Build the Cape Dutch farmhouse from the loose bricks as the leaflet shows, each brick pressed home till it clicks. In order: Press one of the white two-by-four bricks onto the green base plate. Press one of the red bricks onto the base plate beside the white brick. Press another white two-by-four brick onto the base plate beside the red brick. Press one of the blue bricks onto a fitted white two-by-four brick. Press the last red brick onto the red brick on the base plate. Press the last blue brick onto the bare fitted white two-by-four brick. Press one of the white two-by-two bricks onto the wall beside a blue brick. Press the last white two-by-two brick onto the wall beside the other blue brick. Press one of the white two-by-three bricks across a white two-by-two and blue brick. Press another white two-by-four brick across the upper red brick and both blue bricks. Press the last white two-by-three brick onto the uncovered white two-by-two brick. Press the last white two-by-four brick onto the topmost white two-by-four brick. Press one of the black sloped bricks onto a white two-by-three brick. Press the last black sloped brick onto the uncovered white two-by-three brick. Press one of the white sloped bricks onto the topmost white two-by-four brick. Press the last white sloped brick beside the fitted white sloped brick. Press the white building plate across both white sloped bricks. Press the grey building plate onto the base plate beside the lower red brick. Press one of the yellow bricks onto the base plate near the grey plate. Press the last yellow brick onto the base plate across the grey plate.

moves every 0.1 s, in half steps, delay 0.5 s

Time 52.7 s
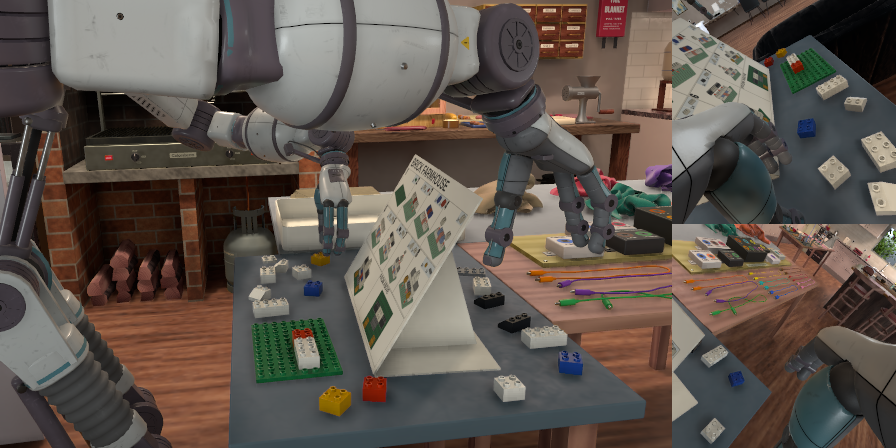C515 R559554422500600500591500541119t521486652i530630654m506630655e439493348 L494595564491600498470499596056t521481653i534404655m510404655e404539658

L617502503500440498500
L615504502500440498500
L609506500500444498500
L596512498500450498500
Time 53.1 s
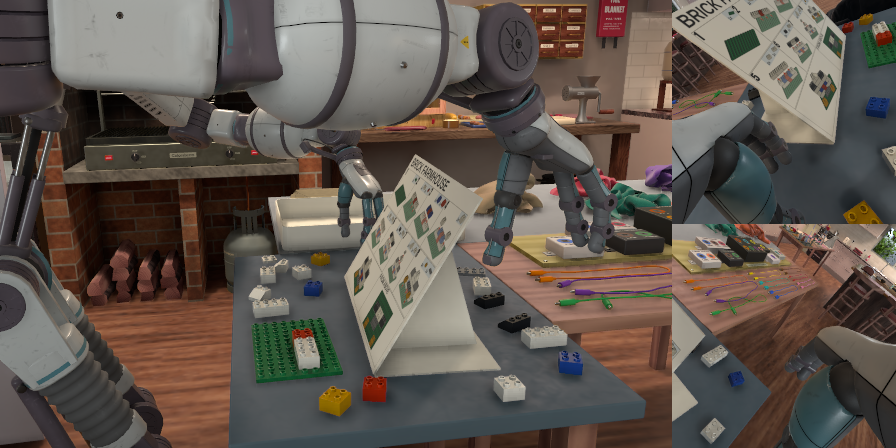C515 R559554422500600500591500541119t521486652i530630654m506630655e439493348 L510595576491599493437499577057t521481653i534404655m510404655e404538658

L572516499501460496500
L546520498501472496500
L522516497502484498500
hold
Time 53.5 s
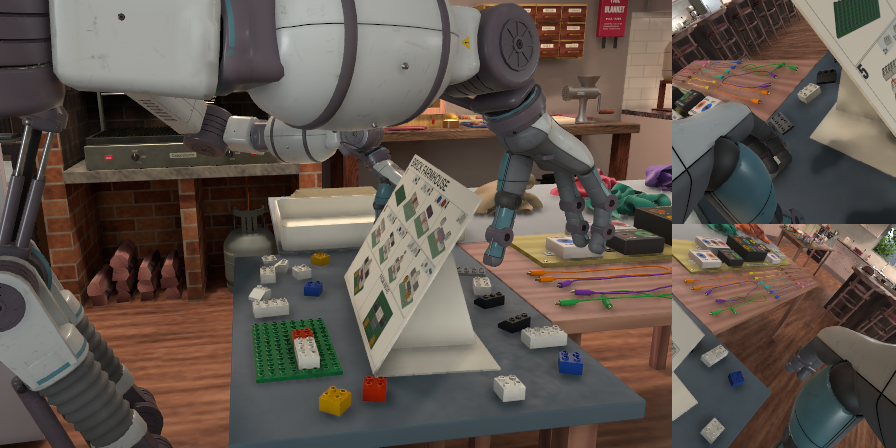C515 R559554422500600500591500541119t521486652i530630654m506630655e439493349 L537595578494599488408499540057t521481653i534404655m510404655e416543649

hold
hold
hold
hold
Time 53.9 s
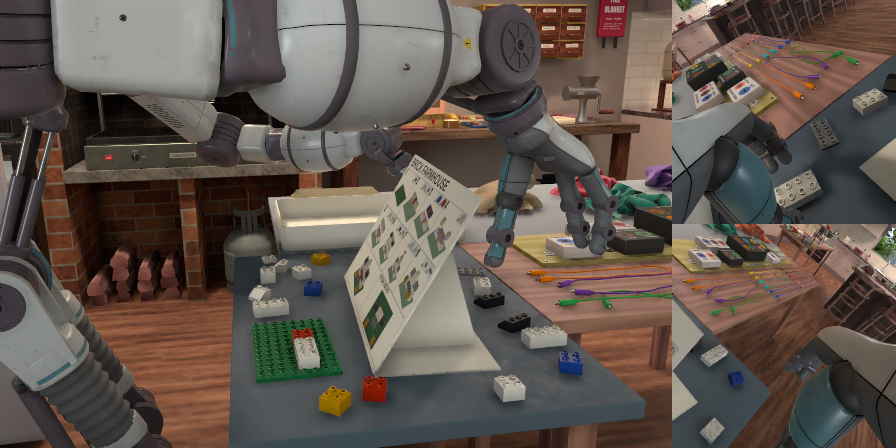C515 R559554422500600500591500541119t521486652i530630654m506630655e439493349 L553598579498599486401499511056t521481653i534404655m510404655e424548640

L499518496500504500500t500496500i500504500m499504500
L499534494t500492500i500508500m499507500e499504496
L499538494500504500500t500489500i500511500m500510500
L501524496t500489500i500511500m500511500
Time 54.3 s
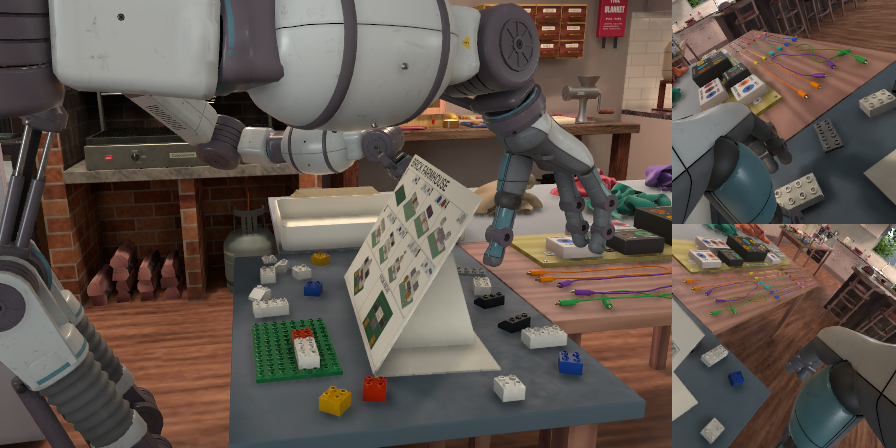C515 R559554422500600500591500541119t521486652i530630654m506630655e439493349 L553599578499599486400500508056t521481653i534404655m510404655e425549639

L500514498t500490500i500511500m500511500
Lt500490500i500506500m500511500
Lt500498500m500502500
Lt501491497i499505498m500504498
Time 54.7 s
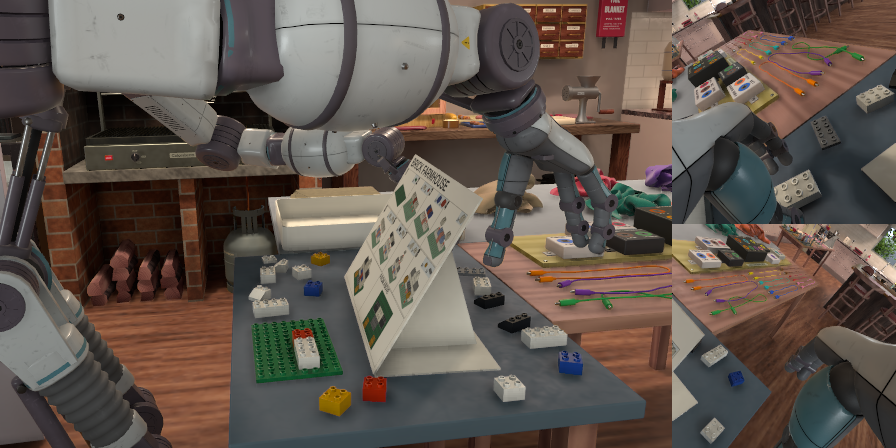C515 R559554422500600500591500541119t521486652i530630654m506630655e439493349 L553603578498599486401500510050t521477653i534407655m509407655e425550639

Lt502480493i498510496m499508495
Lt503471490i498514495m499513494
hold
Li498515496m499513495
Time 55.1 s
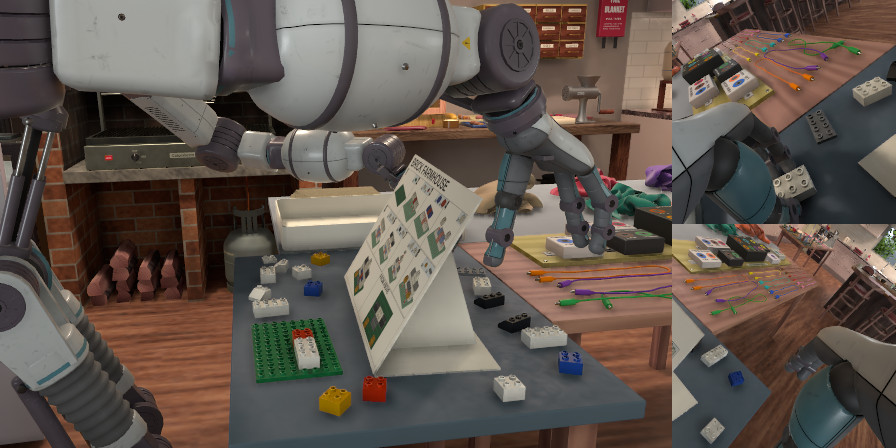C515 R559554422500600500591500541119t521486652i530630654m506630655e439493349 L553606577498599486401500511028t521467654i534419655m509419655e424550638

L500496500
L500478500500504500500
L494458501500512500500
L472442502500528500500
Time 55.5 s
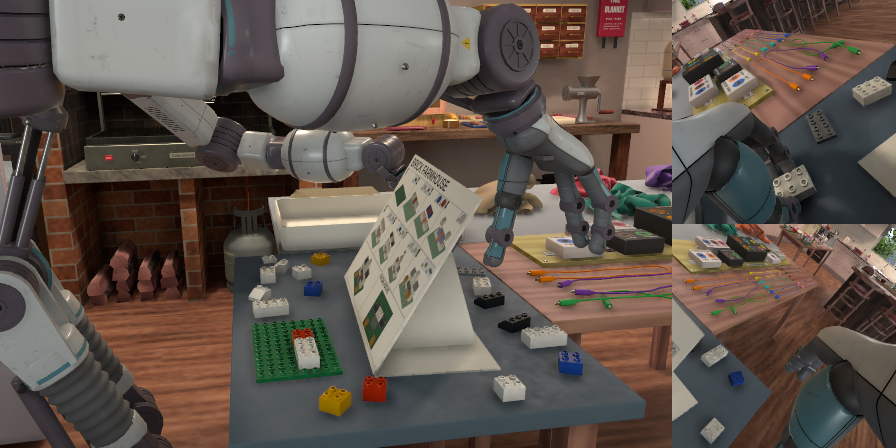C515 R559554422500600500591500541119t521486652i530630654m506630655e439493349 L553606577498599486401500511026t522466653i534419654m509420654e424551638

L444442503500544500500
L418458506500554500500
L400476507498558502500
L390492508498560502500
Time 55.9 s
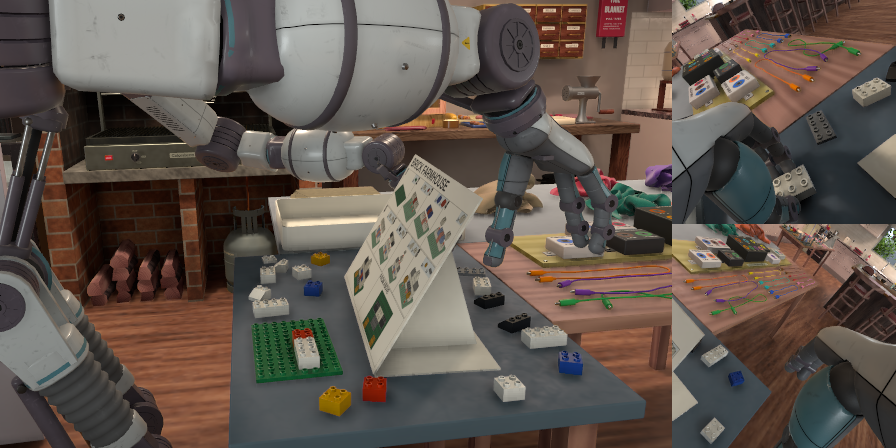C515 R559554422500600500591500541119t521486652i530630654m506630655e439493349 L553606577498599486401500511026t522466653i534420654m509420654e425550638

L390498506498560502500
L390502506499560504500
L389502502499562504500e459480529
L392502488499562504500e469482522
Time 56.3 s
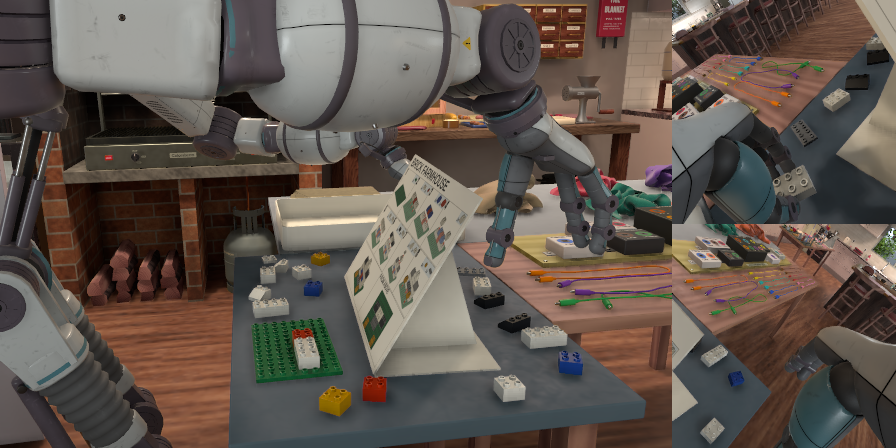C515 R559554422500600500591500541119t521486652i530630654m506630655e439493349 L543594578496599488408501538026t522466653i534420655m509420654e420543647

L399502468498560502500
L416500438501560504500
L437502415501560504500
L461500396501560504500
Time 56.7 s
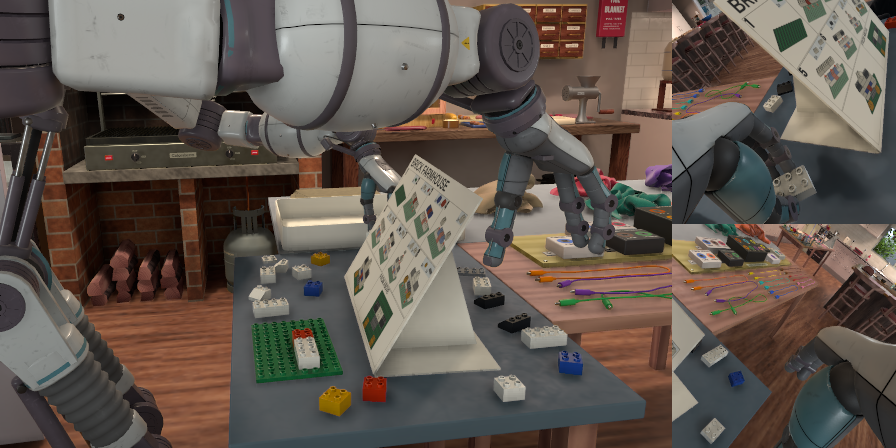C515 R559554422500600500591500541119t521486652i530630654m506630655e439493348 L521593579491599491431501573026t522466653i534420655m509420654e409539656

L476500390501560504500
L481498385500560502500e601514437
L483498385498560502500
L484498387500560502500
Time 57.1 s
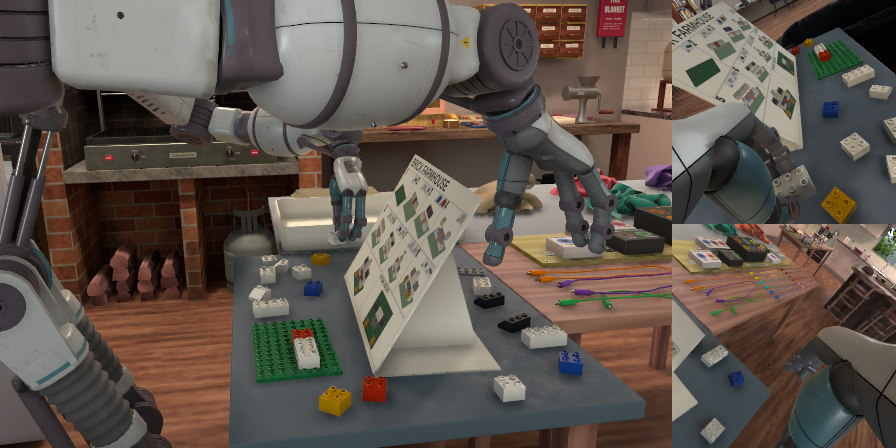C515 R559554422500600500591500541119t521486652i530630654m506630655e439493349 L500593573489599495468501595026t522466653i534420655m509420654e405537658

L484498387500560502500
L482500387500558502500
L482500387500558502500
L482500389500558500500
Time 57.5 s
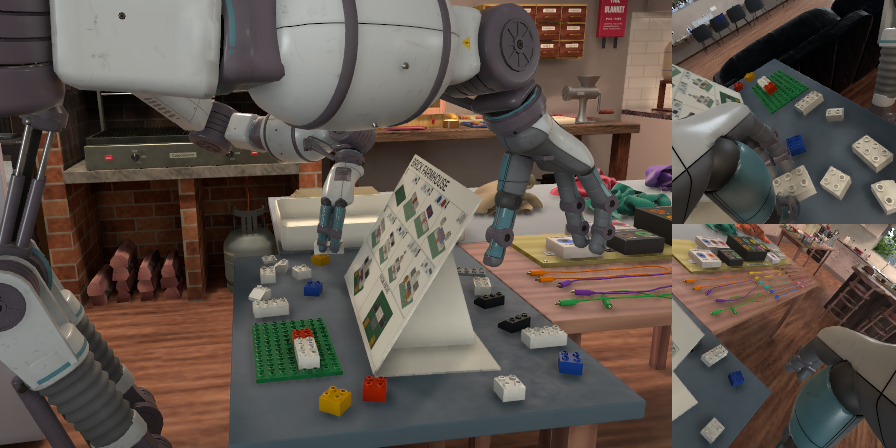C515 R559554422500600500591500541119t521486652i530630654m506630655e439493348 L493592552487599501510500599026t522466653i534420655m509420654e421541648

L480502390500558500500e584494387
L478508390500558502500t502473491e578492381
L478508390500558500500
L479512396500556500500e559490378
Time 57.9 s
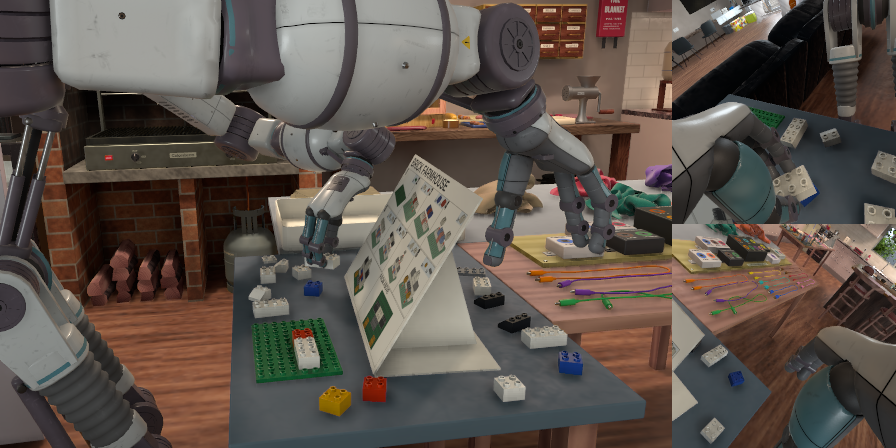C515 R559554422500600500591500541119t521486652i530630654m506630655e439493349 L490592532488599506546501589026t522466653i534420655m509420654e441543630

L480514406500550500500e554478388
L484520423500544500500e540480404
L487526441500536500500e522492421
L492530465500520500500
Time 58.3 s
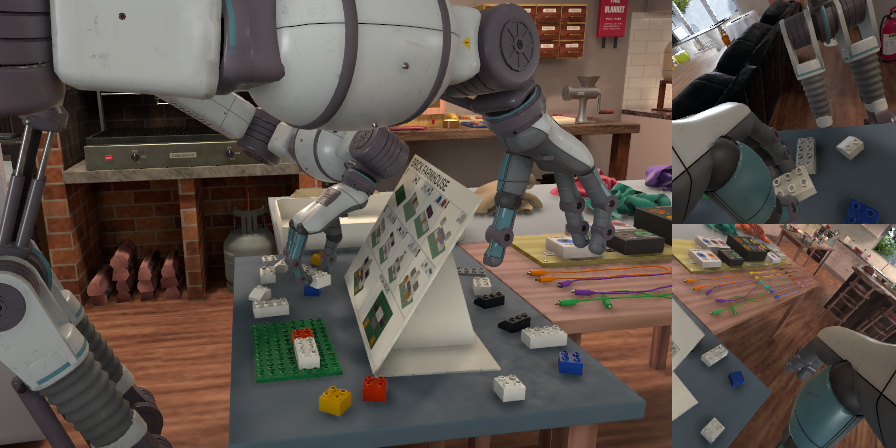C515 R559554422500600500591500541119t521486652i530630654m506630655e439493349 L486593507491599511582501558026t521466653i534420655m509420654e459542607

L496530484500508500500
L500520498
hold
hold
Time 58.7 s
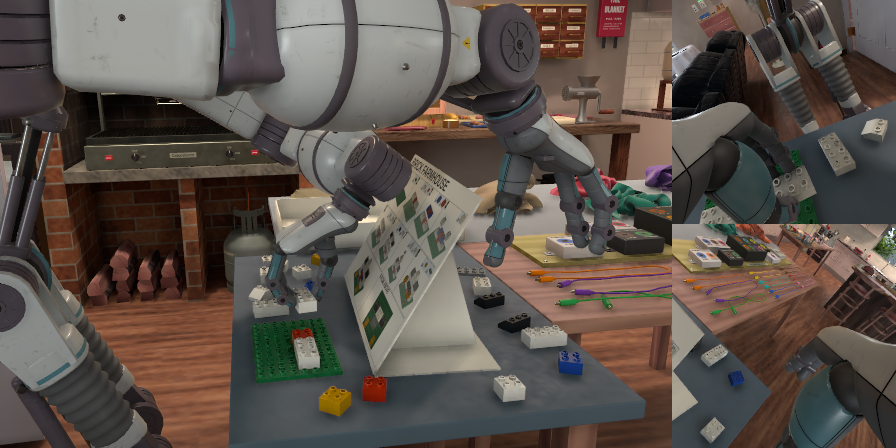C515 R559554422500600500591500541119t521486652i530630654m506630655e439493349 L482596487496599513597501524026t521466653i534420655m508420654e469539584

hold
hold
L499502496500498500500
L499506492
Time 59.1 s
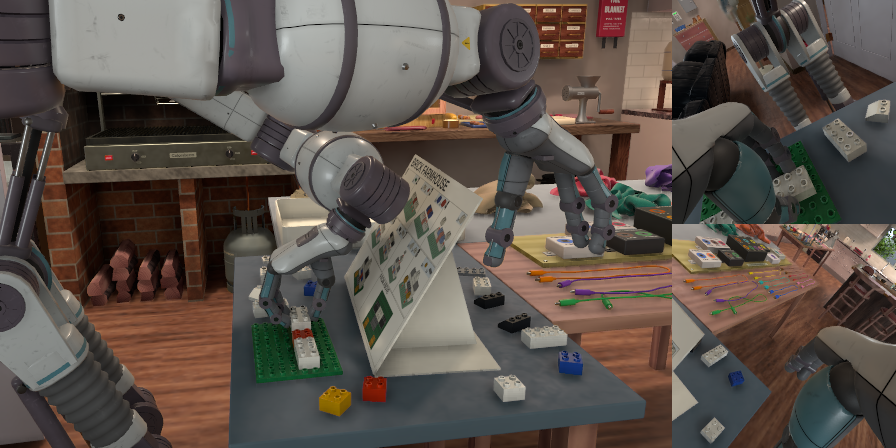C515 R559554422500600500591500541119t521486652i530630654m506630655e439493349 L481602482496599514599502514026t521466653i534420655m508420654e470541576

L499508494500498500500
L500510498
L500512500
L498518500
L498526500
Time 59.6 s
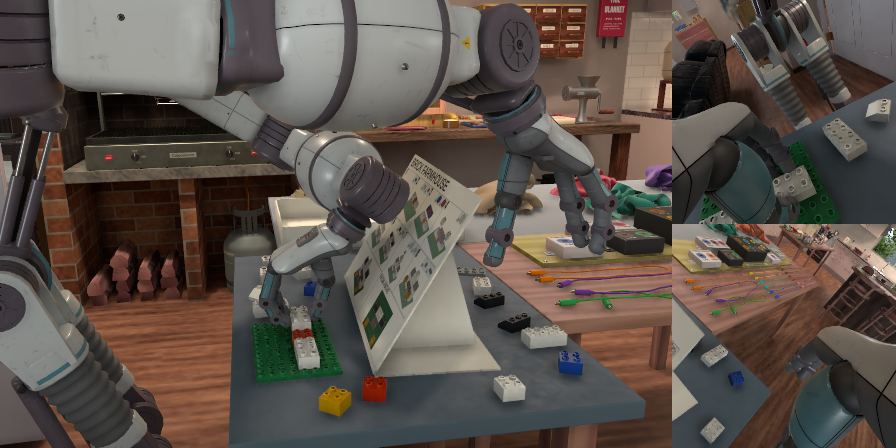C515 R559554422500600500591500541119t521486652i530630654m506630655e439493349 L481602482497599514599501514026t521466653i534420655m508420654e470541576

L498536502
L500534502
hold
L500532502
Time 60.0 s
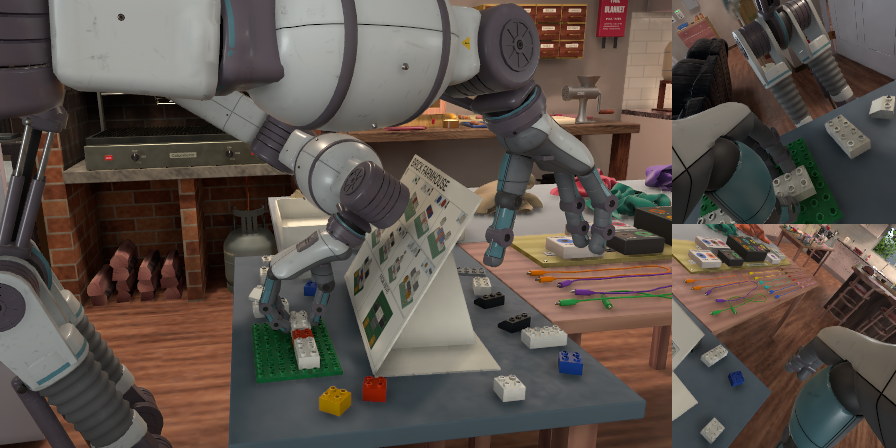C515 R559554422500600500591500541119t521486652i530630654m506630655e439493349 L480604481496599514599501516025t521466653i534420655m508420654e469542575

hold
L500530502t502479495i498511497m500510497
L500516502t501493499i499504499m500503499
L500502500t500501500i500499500m499500500
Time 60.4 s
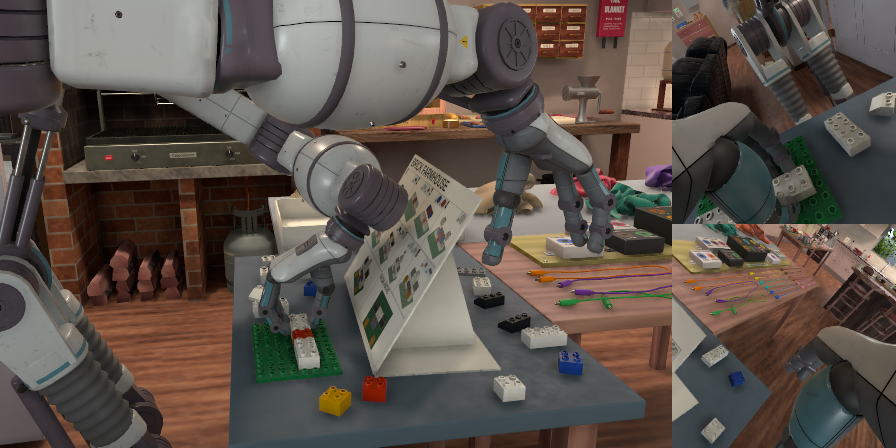C515 R559554422500600500591500541119t521486652i530630654m506630655e439493349 L480605481497599513599500516025t521466652i534420654m509420653e469542575

L502500500m500499500
Li500499500m500499500
L500500500t500500499i500499500m500499500
L498498500t500502500i500497500m500497500
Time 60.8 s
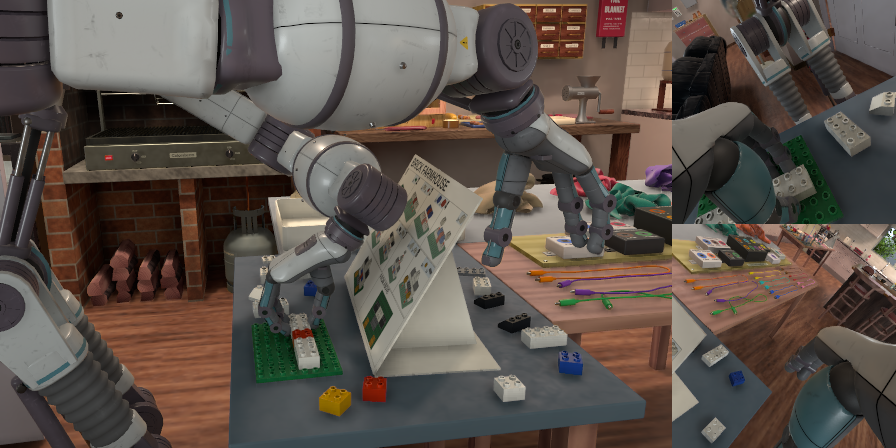C515 R559554422500600500591500541119t521486652i530630654m506630655e439493349 L480605481498599513599500515026t522466652i534420654m509420653e469542575

L500494500t500507500i500491500m500492500
L500488502t500511501i500489500m500488500
L502476512t500511501i500489500m500488501
L503468526500496500500t500506501e504484532
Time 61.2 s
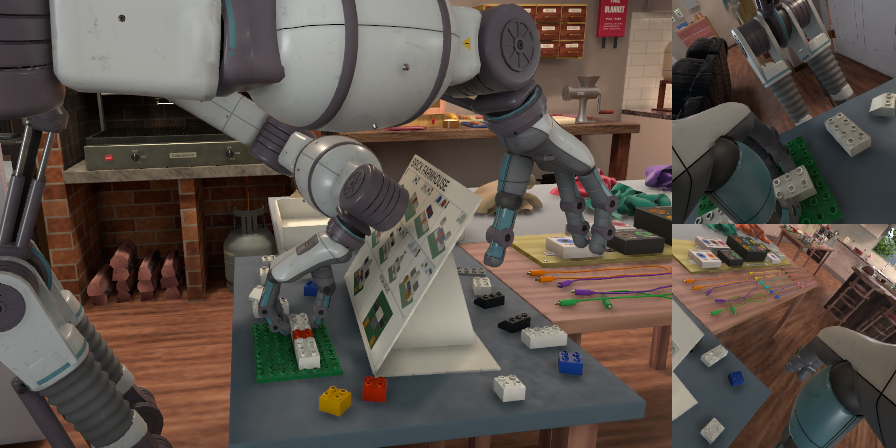C515 R559554422500600500591500541119t521486652i530630654m506630655e439493349 L480605481497599514599501516029t521468652i534418654m509419654e469542575

L504470550498476498500e489492572
L507480572494454499500e466508611
L509492584492442499500e446520630
L509496586494440497500
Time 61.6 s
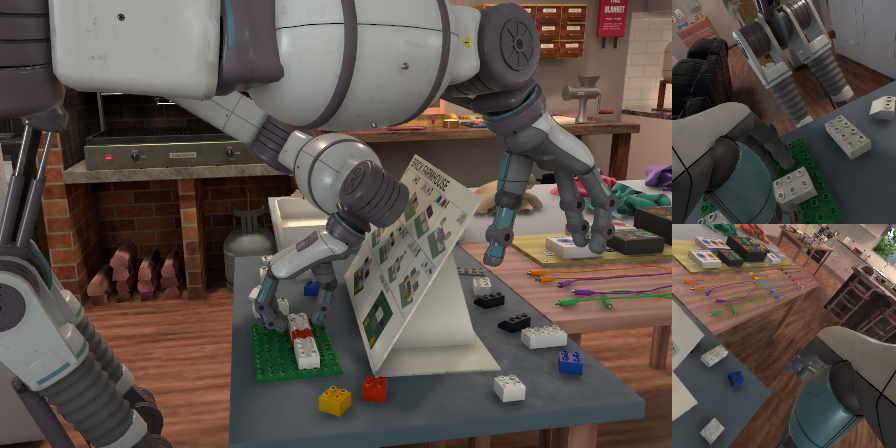C515 R559554422500600500591500541119t521486652i530630654m506630655e439493349 L480603481497599514599501516047t521476653i534409655m509409654e469542575

L507498584494440497500
L506498582494440497500
L507500584495440495500
L507500584495442493500
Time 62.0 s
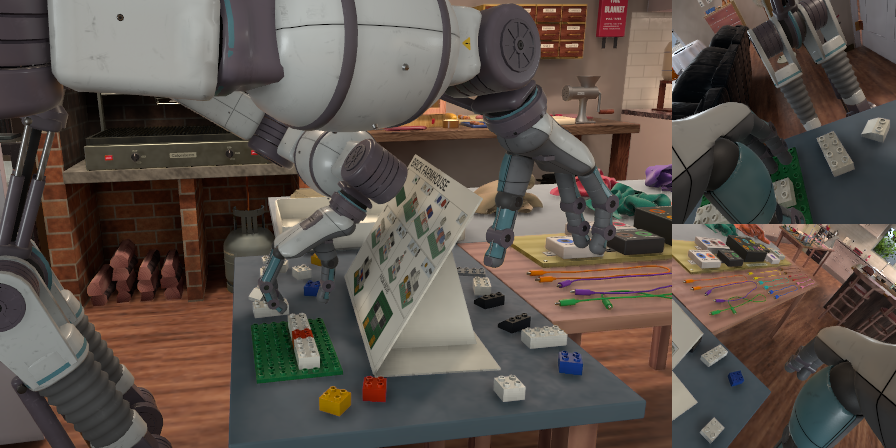C515 R559554421500600500591500541119t521486652i530630654m506630655e439493348 L481598490496599512595500531056t521480653i534404655m509404655e467541589

L507502584495442493500e408502600
L506504578497444494500
L504510562497452494500
L504516544497462494500
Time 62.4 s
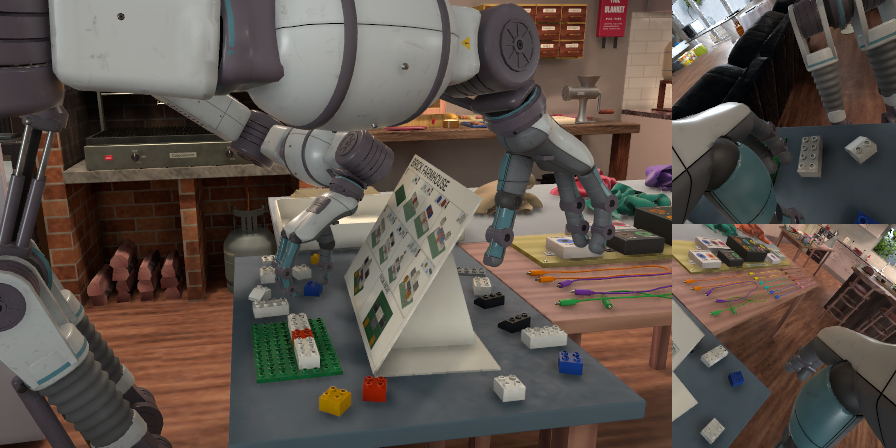C515 R559554422500600500591500541119t521486652i530630654m506630655e439493349 L483597509495600504569500572056t521480653i534404655m509404655e452545615

L501514522500478498500
L501506508500492500500
hold
hold
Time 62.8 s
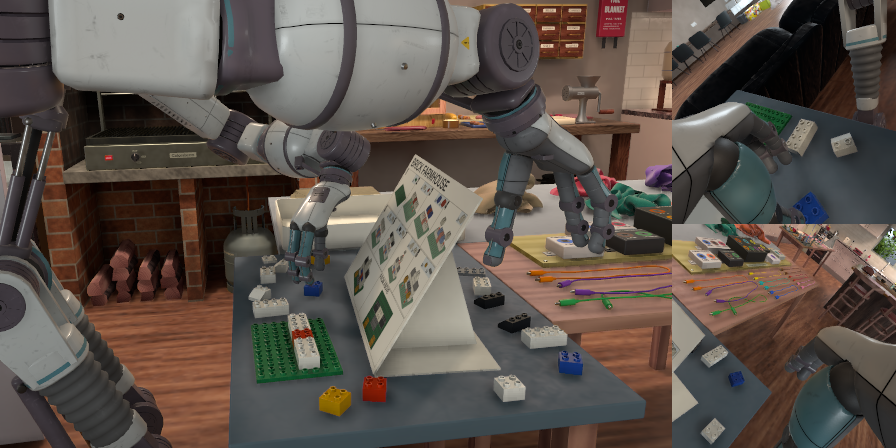C515 R559554422500600500591500541119t521486652i530630654m506630655e439493348 L485597526498600501534500594056t521480653i534404655m509404655e434545636

hold
hold
L500516500500502500500t500494500i500503500m500504500
L500532500500504500500t500490500i500507500m500507500
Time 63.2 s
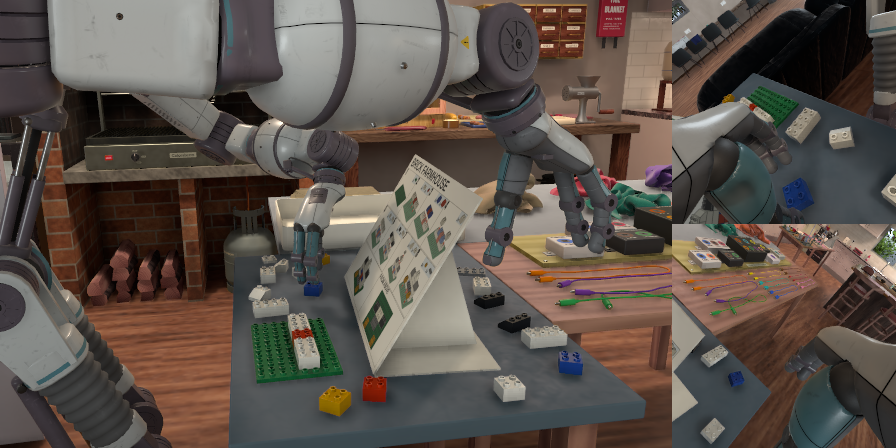C515 R559554422500600500591500541119t521486652i530630654m506630655e439493348 L485599530500600500521500598056t521480653i534404655m509404655e424546642

L500536498t500488500i500510500m500510500
L500524500t500488500i500511500m500511500
L500512500t500489500i500511500m500511500
Lt500491500i500511500m500511500
Lt501495498i499502499m500502499
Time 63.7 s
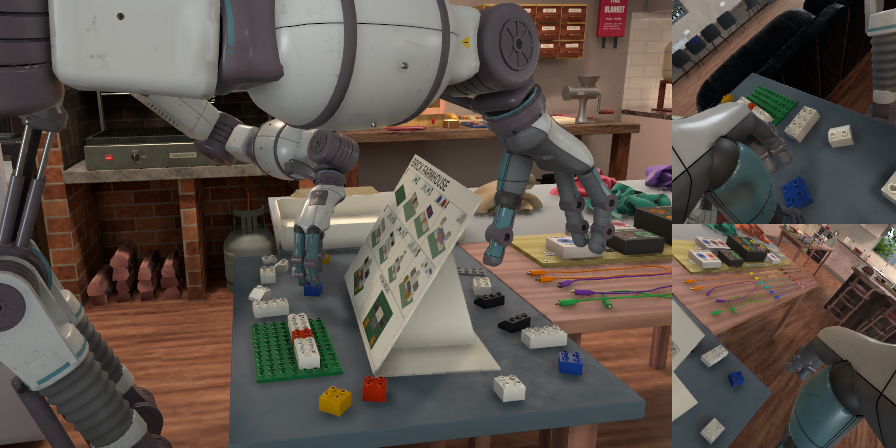C515 R559554422500600500591500541119t521486652i530630654m506630655e439493349 L485601530500600500522500598052t521478653i534405655m509405655e424547641

Lt502483494i498506497m500506496
Lt503472490i498510496m499510494
hold
Lt502473491i498515496m499513495
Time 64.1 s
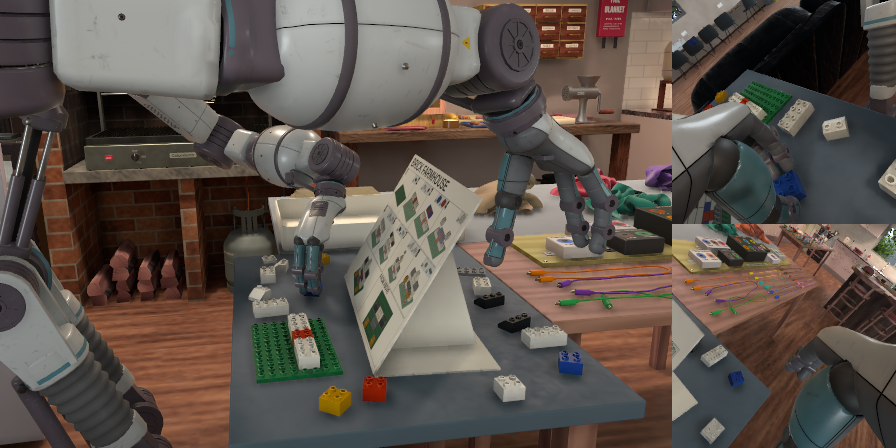C515 R559554422500600500591500541119t521486652i530630654m506630655e439493349 L485605530500600500523500597028t521466654i534417655m509417655e423549640

hold
L500496500
L500480498i499514496
L501462492
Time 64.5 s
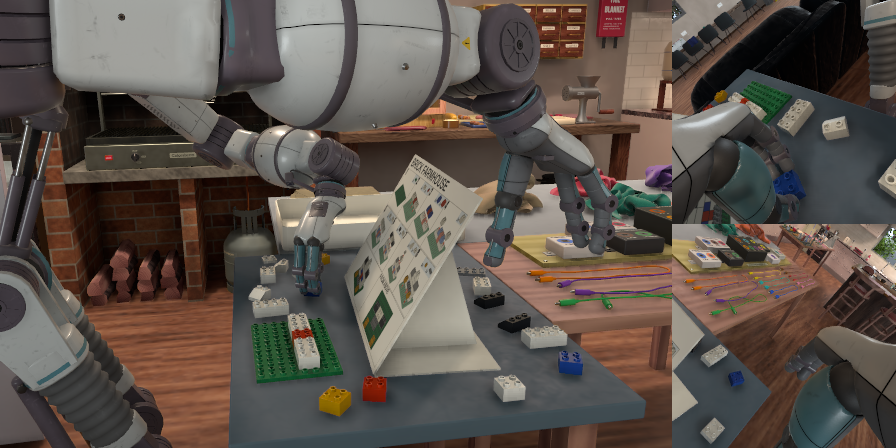C515 R559554422500600500591500541119t521486652i530630654m506630655e439493349 L485606530500600500523500597026t522464653i533417654m509418654e423549640

L500450468500496500500
L499448442500490500500
L497460414500486500500e544506462
L497474398500484500500
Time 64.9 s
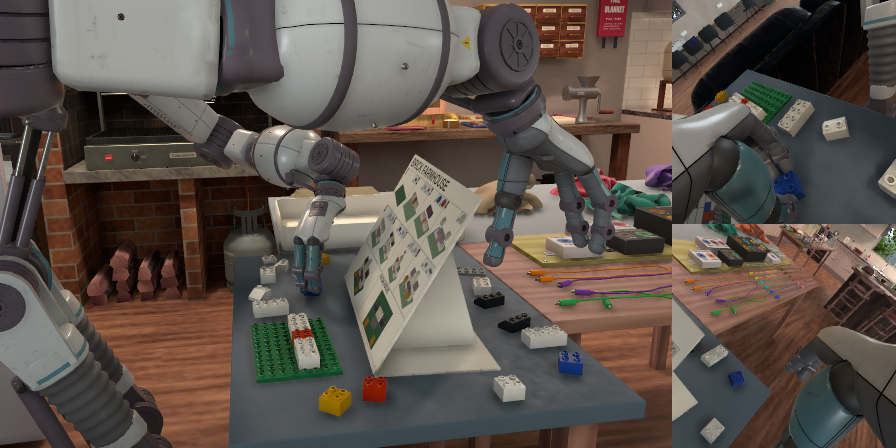C515 R559554422500600500591500541119t521486652i530630654m506630655e439493349 L485605530500600500523500597026t521464653i533418654m508418654e423549640

L498486389500484500500
L498490391500482500500
L498492391500482500500
L496492390498484500500
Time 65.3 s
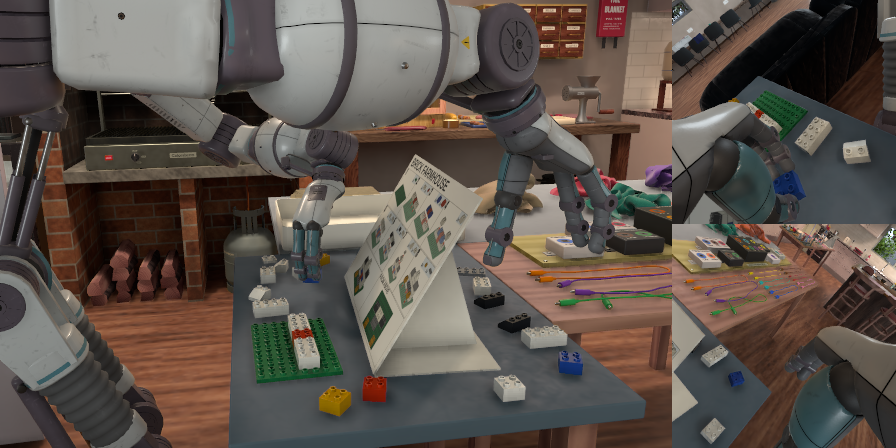C515 R559554422500600500591500541119t521486652i530630654m506630655e439493349 L485595522500600500518500598026t521464653i534418654m508418654e428548638

L496492390498484500500
L496494392498484500500
L497498400500484498500
L499504411500486498500
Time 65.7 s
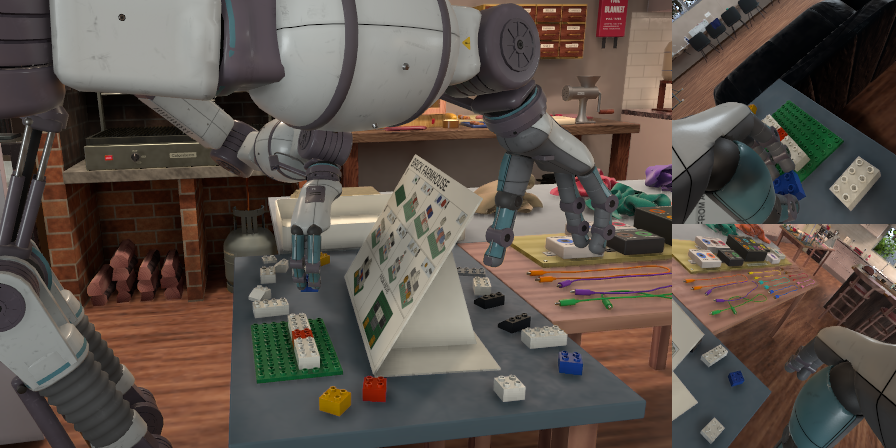C515 R559554422500600500591500541119t521486652i530630654m506630655e439493349 L485592499499600501506499600026t521464653i534418654m508418654e438552626

L499514428498488498500
L499522446498490500500
L498530468
L500528488
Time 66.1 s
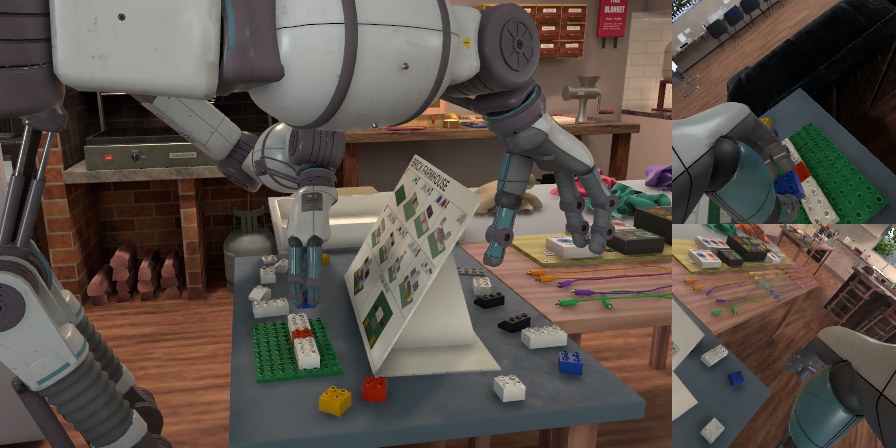C515 R559554422500600500591500541119t521486652i530630654m506630655e439493349 L484590477498600500495500600026t521464653i534418654m508418654e445557608

L500520500
hold
hold
hold
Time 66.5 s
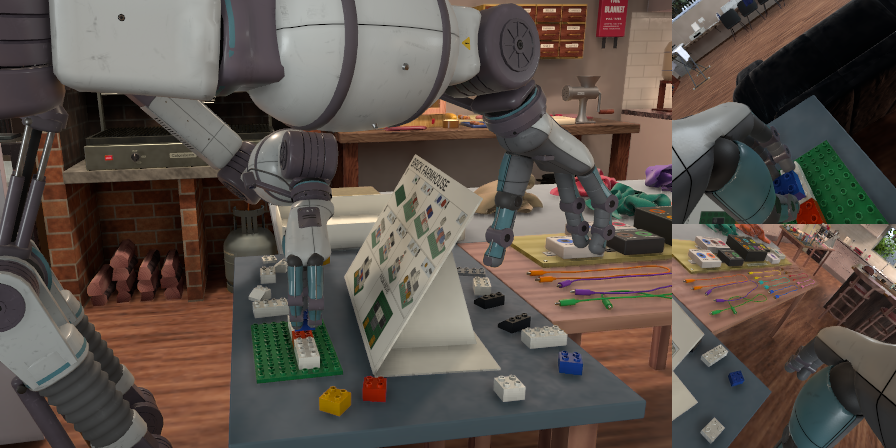C515 R559554422500600500591500541119t521486652i530630654m506630655e439493349 L483593463498600500487500599026t521464653i534418654m508418654e448562594

hold
L502502500500498500500
L502506500498496500500
L502508500
